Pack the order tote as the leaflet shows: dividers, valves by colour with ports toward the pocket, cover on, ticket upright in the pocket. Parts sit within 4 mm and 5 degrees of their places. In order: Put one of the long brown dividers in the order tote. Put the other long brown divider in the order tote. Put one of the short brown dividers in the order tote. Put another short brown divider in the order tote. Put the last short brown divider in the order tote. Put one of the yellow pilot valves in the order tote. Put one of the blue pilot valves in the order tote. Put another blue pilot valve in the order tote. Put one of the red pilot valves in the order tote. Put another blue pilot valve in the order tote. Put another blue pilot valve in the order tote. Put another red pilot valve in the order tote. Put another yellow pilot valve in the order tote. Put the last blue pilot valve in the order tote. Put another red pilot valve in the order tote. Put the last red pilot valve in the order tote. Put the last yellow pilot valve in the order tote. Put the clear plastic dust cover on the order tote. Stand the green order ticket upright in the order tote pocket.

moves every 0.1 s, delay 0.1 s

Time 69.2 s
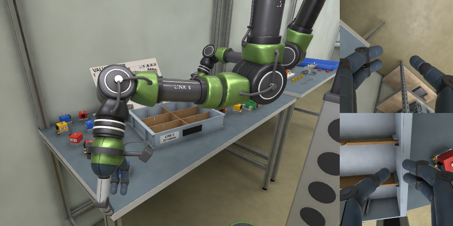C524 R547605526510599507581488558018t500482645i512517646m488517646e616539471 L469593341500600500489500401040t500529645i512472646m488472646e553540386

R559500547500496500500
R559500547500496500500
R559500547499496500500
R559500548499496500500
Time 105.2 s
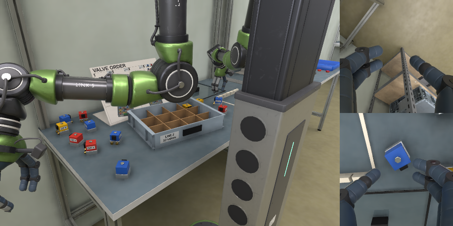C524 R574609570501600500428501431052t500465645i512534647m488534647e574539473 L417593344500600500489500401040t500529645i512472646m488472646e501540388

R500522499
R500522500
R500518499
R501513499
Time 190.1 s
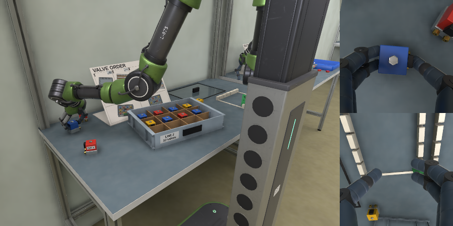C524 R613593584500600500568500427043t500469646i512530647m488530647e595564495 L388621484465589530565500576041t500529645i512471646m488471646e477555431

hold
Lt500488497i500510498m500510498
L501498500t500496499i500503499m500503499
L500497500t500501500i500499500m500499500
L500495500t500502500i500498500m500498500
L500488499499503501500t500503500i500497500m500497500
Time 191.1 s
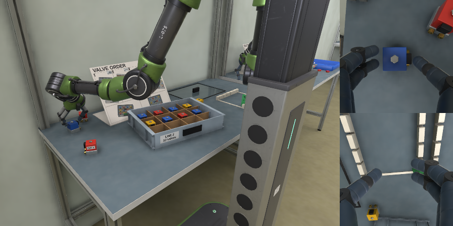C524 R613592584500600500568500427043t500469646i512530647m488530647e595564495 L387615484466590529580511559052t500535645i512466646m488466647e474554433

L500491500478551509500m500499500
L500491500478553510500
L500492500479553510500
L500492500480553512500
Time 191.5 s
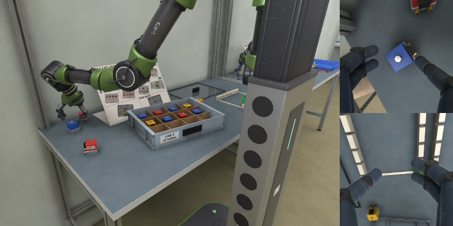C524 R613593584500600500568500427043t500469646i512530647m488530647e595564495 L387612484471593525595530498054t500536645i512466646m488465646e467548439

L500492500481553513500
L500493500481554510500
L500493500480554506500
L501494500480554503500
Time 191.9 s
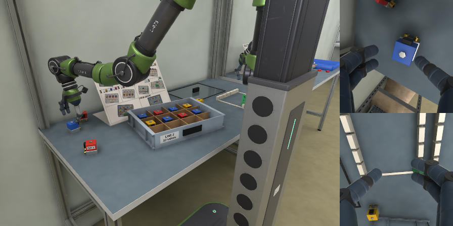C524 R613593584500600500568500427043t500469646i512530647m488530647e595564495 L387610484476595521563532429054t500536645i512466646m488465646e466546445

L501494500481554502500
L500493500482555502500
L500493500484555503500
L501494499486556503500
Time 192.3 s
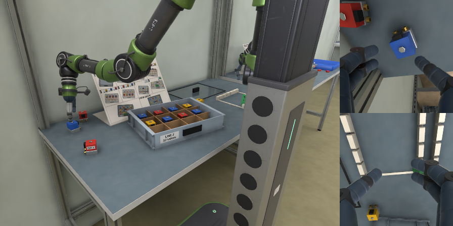C524 R613593584500600500568500427043t500469646i512530647m488530647e595564495 L387608484484598515512517402054t500536645i512466646m488465646e467546449

L501494499487556503500
L501494499488557502500
L500493500489557502500
L500493499490557501500
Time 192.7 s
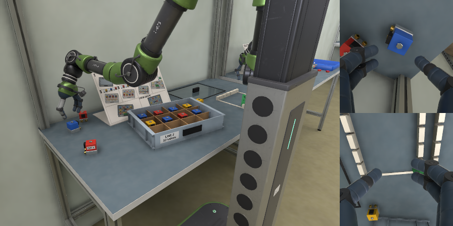C524 R613593584500600500568500427043t500469646i512530647m488530647e595564495 L387606484490599510447503415054t500536645i512466646m488465646e474550447

L499493499491557500500
L499493499492557500500
L499494499493557499500
L499497499494554499500
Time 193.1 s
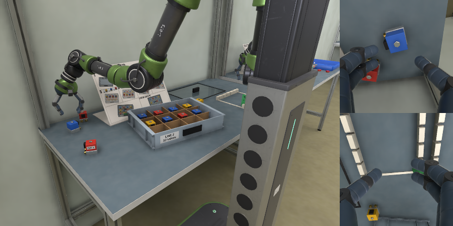C524 R613593584500600500568500427043t500469646i512530647m488530647e595564495 L386604485497600504403498476054t500536645i512466646m488465646e479554443

L499501499495550498500
L499504499497540498500
L500504499498530499500
L500502499499517500500
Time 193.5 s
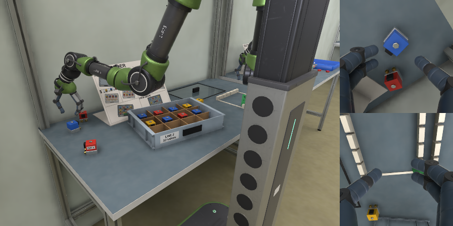C524 R613593584500600500568500427043t500469646i512530647m488530647e595564495 L386605485500600500402500521054t500536645i512466646m488465646e479555440

hold
L501499499500502500500
hold
hold
hold
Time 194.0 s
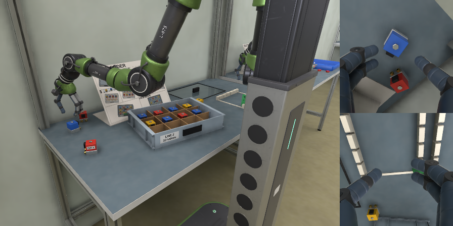C524 R613593584500600500568500427043t500469646i512530647m488530647e595564495 L386605484500600500403500525054t500536645i512466646m488465646e479555439

L501506499
L502512500
L502518500500500499500
L502520500
L501522499
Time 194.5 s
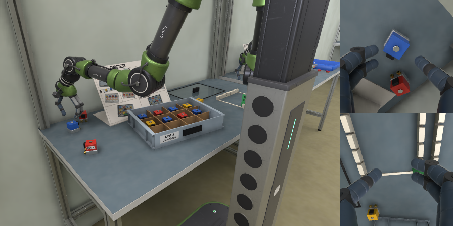C524 R613593584500600500568500427043t500469646i512530647m488530647e595564495 L386609485500600500403501525054t500536645i512466646m488465646e479555439

L501522499
L500518499
L500513499
L501507499
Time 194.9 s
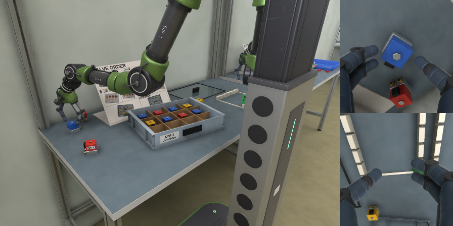C524 R613593584500600500568500427043t500469646i512530647m488530647e595564495 L386617485501600500403501525054t500536645i512466646m488465646e479555439

L501503499
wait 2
Lt500496500i500504500m500504500
Li500505500m500505500
Lt500495500
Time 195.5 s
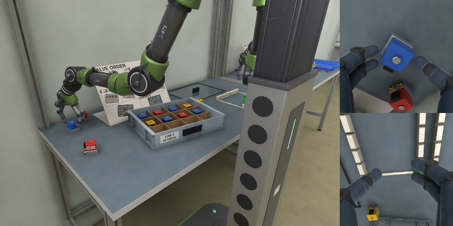C524 R613593584500600500568500427043t500469646i512530647m488530647e595564495 L387618484501600500403501525051t500535645i512467647m488467647e479555439

Lt500496500i500505500m500505500
Lt500496500i500505500m500505500
Lt500496500i500505500m500501500
Lt500496500i500505500m500499500
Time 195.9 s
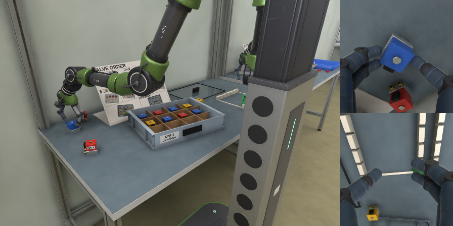C524 R613593584500600500568500427043t500469646i512530647m488530647e595564495 L387618484501600500403501525042t500530645i512473647m488471647e479555439

Lt500501500i500505500
Li500505500
Lt500499500i500501500m500501500
Lt500492499i500505499m500506499
Lt500486497i500509497m500511498
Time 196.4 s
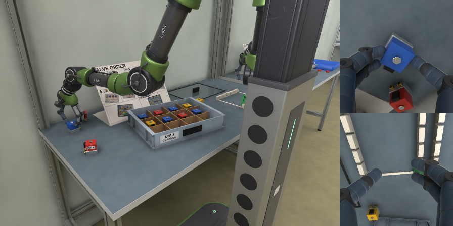C524 R613593584500600500568500427043t500469646i512530647m488530647e595564495 L387618484501600500403501525039t500529645i512476647m488470647e479555439

L501497499t500483495i500513496m500513497
L503486498500496500500
L509474496501490500500t500484495i500515495m500512497
L527468488500477501500
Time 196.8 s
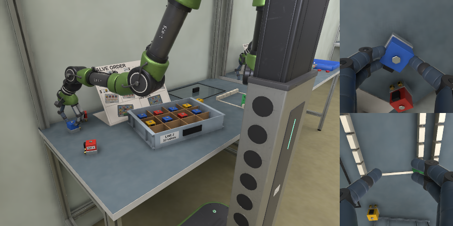C524 R613593584500600500568500427043t500469646i512530647m488530647e595564495 L387616484501600500403501523035t500526645i512477647m488473646e480555439

L547469478500463500500
L563477471500451500500m500511497
L570483469500444500500
L570489470500441500500
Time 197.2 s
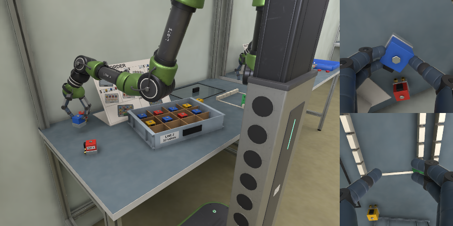C524 R613593584500600500568500427043t500469646i512530647m488530647e595564495 L403607477500600501402501479034t500526645i512477647m488473646e494561434

L566491474500440501500
L557491482504440504500
L545491492509441508500
L529491506518445513500
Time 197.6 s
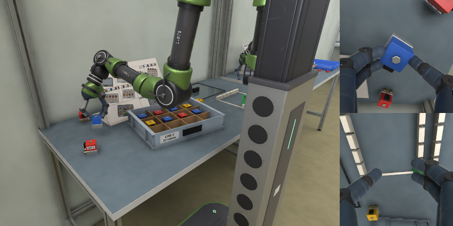C524 R613593584500600500568500427043t500469646i512530647m488530647e595564495 L424603469495600504439500421034t500526645i512477647m488473646e505563428

L515491519526450517500
L509491529533453516500
L510491534537455511500
L516492535539455503500
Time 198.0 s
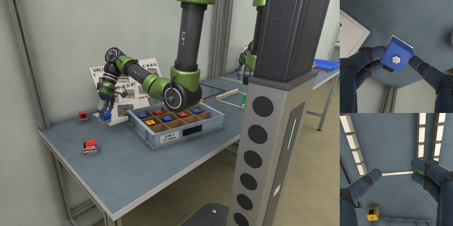C524 R613593584500600500568500427043t500469646i512530647m488530647e595564495 L429600477469592524492523403034t500526645i512477647m488474646e512564423

L522492534539455496500
L530493531538454488500
L537494527535454481500
L545494521530454474500
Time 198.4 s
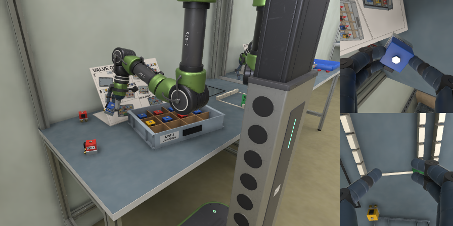C524 R613593584500600500568500427043t500469646i512530647m488530647e595564495 L437598489454578542542561432034t500526645i512477647m488474646e516564419

L554495515525454469500
L563496508518456465500
L571496501512459462500
L575496492505463462500
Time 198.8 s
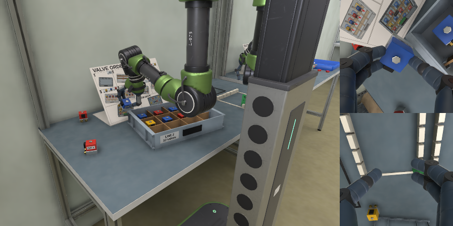C524 R613593584500600500568500427043t500469646i512530647m488530647e595564495 L456596494460583539586549485034t500526645i512477647m488474646e522563413

L576496485499468464500
L576496478492474468500
L575496473488478473500
L574496471485478478500
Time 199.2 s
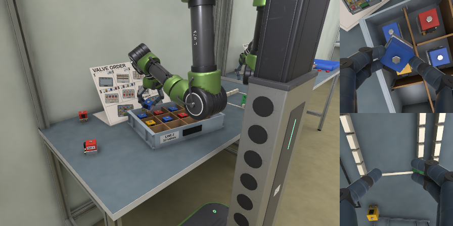C524 R613593584500600500568500427043t500469646i512530647m488530647e595564495 L482595488483595525597512520034t500526645i512477647m488474646e527561404

L574495472484475482500
L573495483486469487500
L571495496489464491500
L564496509494463495500
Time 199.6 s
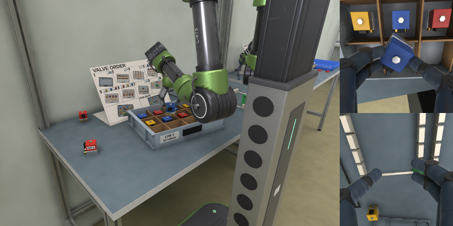C524 R613593584500600500568500427043t500469646i512530647m488530647e595564495 L507594480497600504587500549034t500526645i512477647m488474646e526558390

L556499518498465497500
L542506519501471498500
L529512515502478499500
L516511508
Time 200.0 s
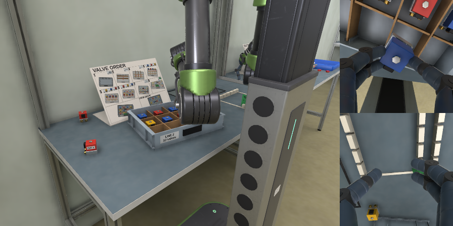C524 R613593584500600500568500427043t500469646i512530647m488530647e595564495 L525595484500600499562501579034t500526645i512477647m488474646e514558387

L507506503501494500500
hold
hold
L500499500
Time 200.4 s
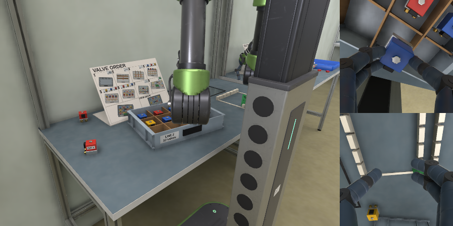C524 R613593584500600500568500427043t500469646i512530647m488530647e595564495 L528597486500600499555500584034t500526645i512477647m488474646e512557387

hold
L500502499
L500507498499500502500
L500513498
L501519499499500502500
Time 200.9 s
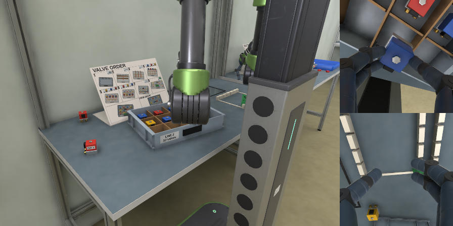C524 R613593584500600500568500427043t500469646i512530647m488530647e595564495 L528599486498600499555502584034t500526645i512477647m488474646e512557387

L501524499
L500527499
L500527499
L500527499
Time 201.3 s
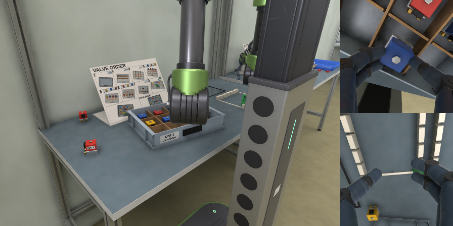C524 R613593584500600500568500427043t500469646i512530647m488530647e595564495 L528608486498600498555503584034t500526645i512477647m488474646e511557386

L500524499
L500519499
L500513499
L500509499
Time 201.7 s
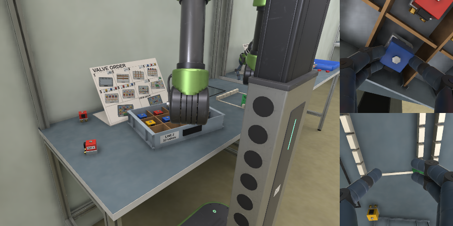C524 R613593584500600500568500427043t500469646i512530647m488530647e595564495 L528616486498600498555503583034t500526645i512477647m488474646e511557386

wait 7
L500500499
hold
hold
L500499499t500492498i500508498m500505499
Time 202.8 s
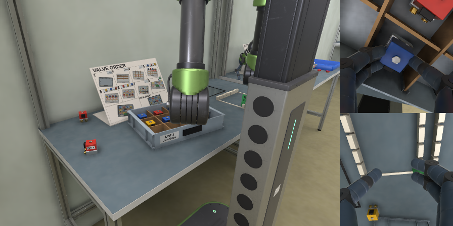C524 R613593584500600500568500427043t500469646i512530647m488530647e595564495 L528617485498600498555503583035t500527645i512476647m488473646e511557386

Lt500499500i500501500m500501500
L500498499t500502500i500498500m500498500
L500495499t500503500i500497500m500497500
L499485499500499500500
L495474497
L478468490501496500500i500496500
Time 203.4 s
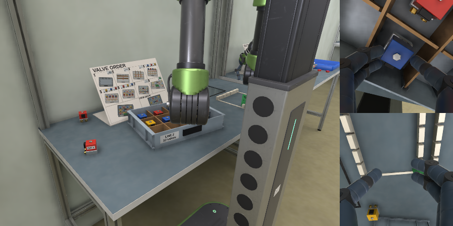C524 R613593584500600500568500427043t500469646i512530647m488530647e595564495 L527613485498600498554502584041t500530645i512474647m488470646e512557385

L459469482501494500500
L441479481502491501500
L431490485502489501500t500501501
L426497490502488501500
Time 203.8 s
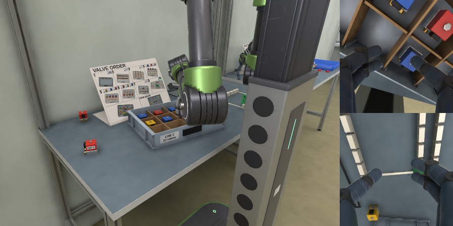C524 R613592584500600500568500427043t500469646i512530647m488530647e595564495 L510605480498600500546501589043t500530645i512470647m488470646e525555381

L423500493502487501500
L422500494502487501500
L422501491502486501500
L422501487502486501500
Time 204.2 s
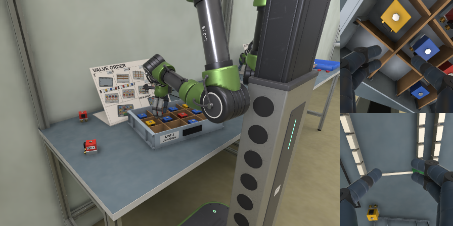C524 R613593584500600500568500427043t500469646i512530647m488530647e595564495 L484604478498600503532498595044t500531646i512470647m488470646e537558396

L423501483502485501500
L425500477503485501500
L426500473503485501500
L427500471503484501500
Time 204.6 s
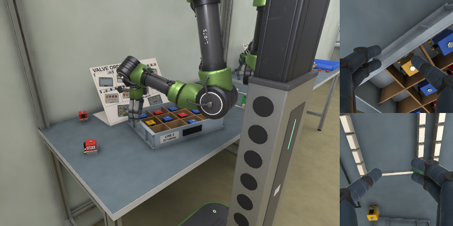C524 R613593584500600500568500427043t500469646i512530647m488530647e595564495 L458605472497600506515494599044t500531646i512470647m488470646e533561411

L428501475502484501500
L430501493502484500500
L431501515502485500500
L434500533502485500500
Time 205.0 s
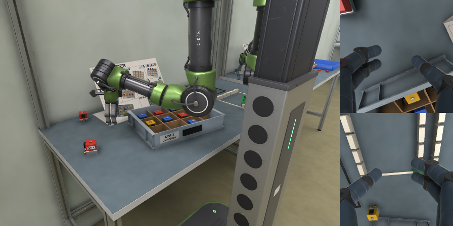C524 R613593584500600500568500427043t500469646i512530647m488530647e595564495 L434605469496600509496491600044t500531646i512470647m488470646e518564419

L437499543503485500500
L440499548503486500500
L443499552503487500500
L446499554503487500500
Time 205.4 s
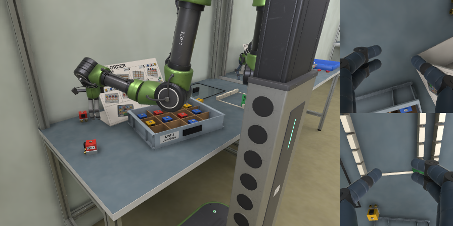C524 R613593584500600500568500427043t500469646i512530647m488530647e595564495 L413605484496599511480489597044t500531646i512470647m488470646e498562428

L448499556503488500500
L451499555503489500500
L456499552503491500500
L465499543502493501500
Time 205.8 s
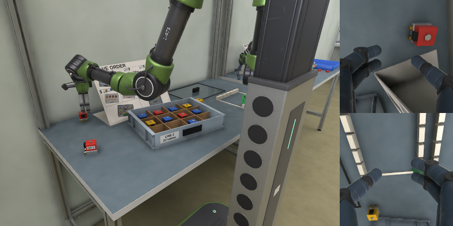C524 R613593584500600500568500427043t500469646i512530647m488530647e595564495 L395605503496599513467486593044t500531646i512470647m488470646e480555439

L475499532502495501500
L486499519
hold
hold
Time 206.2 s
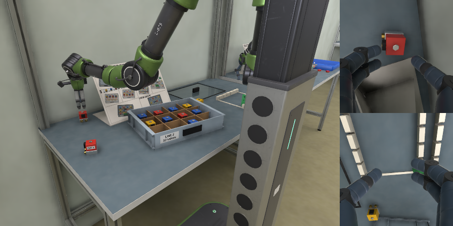C524 R613593584500600500568500427043t500469646i512530647m488530647e595564495 L389605512495599514463485592044t500531646i512470647m488470646e473551444

hold
hold
hold
L501505499500499500500t500508500i500492500m500492500
L501511498500498500500
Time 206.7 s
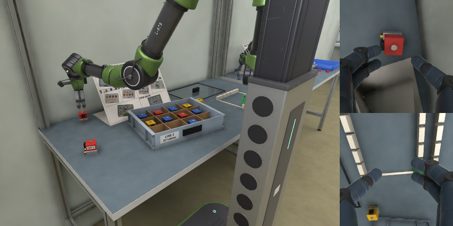C524 R613593584500600500568500427043t500469646i512530647m488530647e595564495 L389605512494599514463485592044t500531646i512470647m488470646e473551444

L501520498
L501525499
L500528499
L500528500
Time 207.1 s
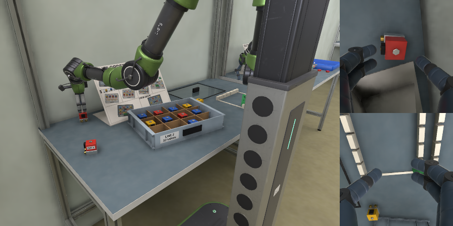C524 R613593584500600500568500427043t500469646i512530647m488530647e595564495 L389612512494599514461485591059t500539646i512462647m488463646e473550445

L501523499
L501516499
L501508499
hold
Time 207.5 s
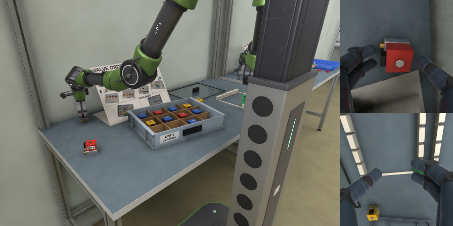C524 R613593584500600500568500427043t500469646i512530647m488530647e595564495 L389620512494599514461485591059t500539646i512462647m488462646e472550445

hold
hold
Lt500496500i500504500m500504500
Lt500495500i500505500m500505500
Lt500495500i500505500
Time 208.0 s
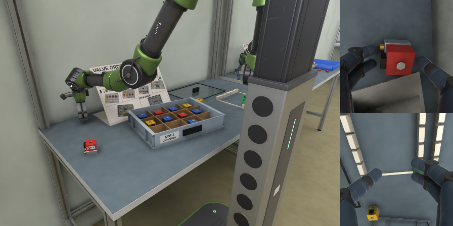C524 R613593584500600500568500427043t500469646i512530647m488530647e595564495 L389621512494599514461485591055t500536646i512465647m488465646e472550445

Lt500495500i500505500m500505500
Lt500495500i500505500m500505500
Lt500495500i500506500m500505500
Lt500494500i500506500m500505500
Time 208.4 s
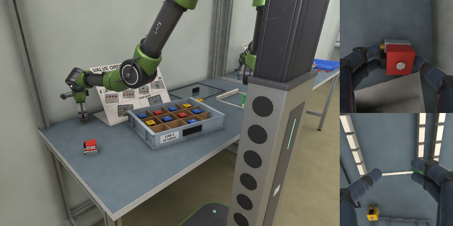C524 R613593584500600500568500427043t500469646i512530647m488530647e595564495 L389621512494599514461485591044t500531646i512470647m488470647e472550445

Lt500498499i500501499m500501500
Lt500492498i500505498m500505499
Lt500486496i500510497m500510498
Lt500483495i500514497m500513497
L501496499
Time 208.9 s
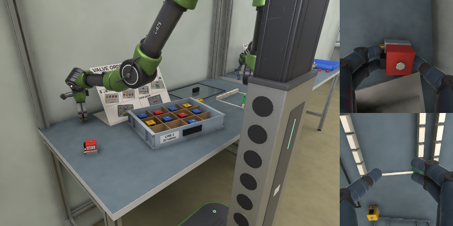C524 R613593584500600500568500427043t500469646i512530647m488530647e595564495 L389621512494599514461485591041t500529645i512471646m488470647e472550445

L501494497i500514497m500514497
L500493488
L500495477
L500497469
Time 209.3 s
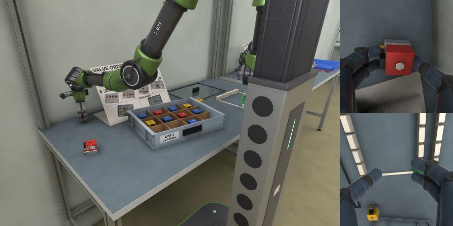C524 R613593584500600500568500427043t500469646i512530647m488530647e595564495 L389619509494599514461485591041t500528645i512471647m488470647e473551443

L500498466
L500498466
L500499468
L500501477
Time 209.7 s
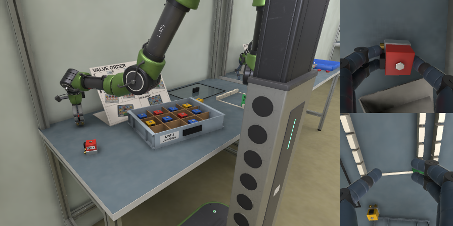C524 R613592584500600500568500427043t500469646i512530647m488530647e595564495 L388619497494599514461484591041t500528645i512471647m488470647e476554438

L500503488
L500504496
L501503499
hold
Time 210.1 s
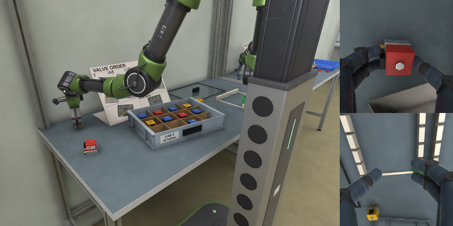C524 R613593584500600500568500427043t500469646i512530647m488530647e595564495 L388620494494599514461485591041t500528645i512471647m488470647e477554437

hold
L501499499
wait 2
Lt500492498i500507498m500507498
Lt500499500i500501500m500501500
L501497500t500502500i500498500m500498500
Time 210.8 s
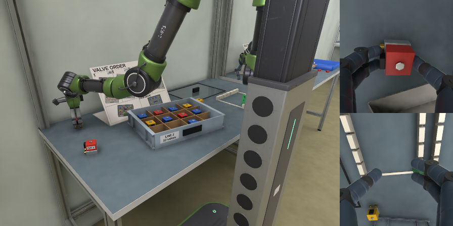C524 R613593584500600500568500427043t500469646i512530647m488530647e595564495 L388621494494599514461485591042t500529645i512470647m488470647e477554437

L501495500t500503500i500497500m500497500
L501487500500502500500t500503500i500496500m500496500
L501479500499507501500t500505500i500496500m500496500
L500476501496522502500m500498500
